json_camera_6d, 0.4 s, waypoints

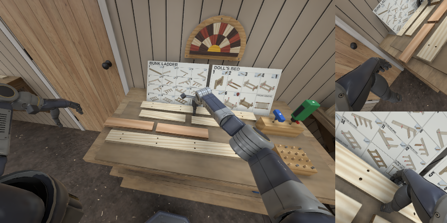R 181 -15 838, -1 72 70, 13 -69 71, 79, tips 15 -1 125, 21 92 126, 4 92 126, -13 92 122, -27 92 108. L -481 33 605, 0 72 70, -49 61 -62, 86, tips 15 4 124, 21 -97 125, 4 -98 126, -13 -98 122, -27 -96 106. Base. Head 10 44. Camera 1419, 0 -72 -69
{"right": {"position": [0.181, -0.015, 0.838], "rotation": [-0.991, -0.098, 0.093, 0.135, -0.689, 0.712], "gripper": 0.079, "thumb": [0.015, -0.001, 0.125], "index": [0.021, 0.092, 0.126], "middle": [0.004, 0.092, 0.126], "ring": [-0.013, 0.092, 0.122], "little": [-0.027, 0.092, 0.108]}, "left": {"position": [-0.481, 0.033, 0.605], "rotation": [0.872, 0.342, -0.350, -0.489, 0.609, -0.625], "gripper": 0.086, "thumb": [0.015, 0.004, 0.124], "index": [0.021, -0.097, 0.125], "middle": [0.004, -0.098, 0.126], "ring": [-0.013, -0.098, 0.122], "little": [-0.027, -0.096, 0.106]}, "base": [0.000, 0.000, 0.000], "head": [0.181, 0.763]}

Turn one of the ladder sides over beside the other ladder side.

{"right": {"position": [0.180, -0.015, 0.838], "rotation": [-0.990, -0.098, 0.105, 0.143, -0.683, 0.716], "gripper": 0.075, "thumb": [0.015, -0.003, 0.125], "index": [0.021, 0.086, 0.126], "middle": [0.004, 0.084, 0.126], "ring": [-0.013, 0.085, 0.122], "little": [-0.027, 0.086, 0.109]}, "left": {"position": [-0.480, 0.034, 0.606], "rotation": [0.878, 0.330, -0.346, -0.478, 0.609, -0.633], "gripper": 0.087, "thumb": [0.014, 0.005, 0.124], "index": [0.021, -0.097, 0.125], "middle": [0.004, -0.097, 0.126], "ring": [-0.013, -0.098, 0.122], "little": [-0.028, -0.098, 0.106]}, "base": [-0.001, 0.000, 0.000], "head": [0.181, 0.763]}
